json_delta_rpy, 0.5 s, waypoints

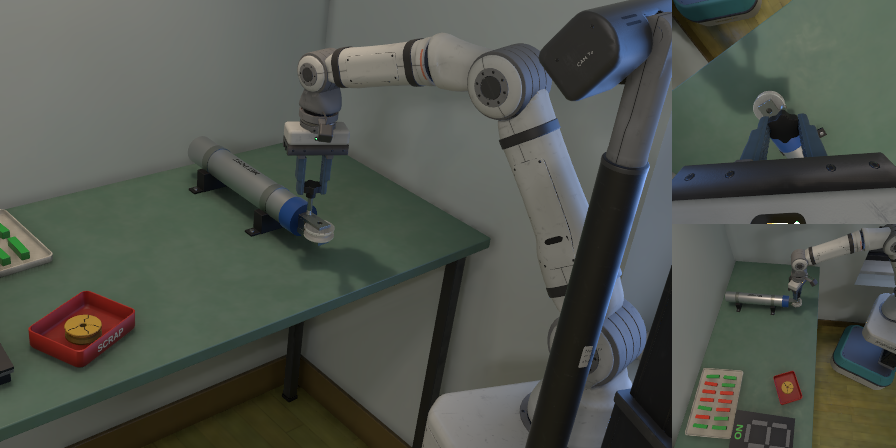R 570 292 162, -1 1 -100, 8 100 1, 32. Camera -828 774 900, 82 -32 -48, -31 -95 10

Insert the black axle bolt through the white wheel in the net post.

{"arm": {"position": {"x": 11.4, "y": -27.5, "z": -12.1}, "rotation": {"roll": -0.2, "pitch": -0.5, "yaw": 10.8}, "grip": 0.00}}
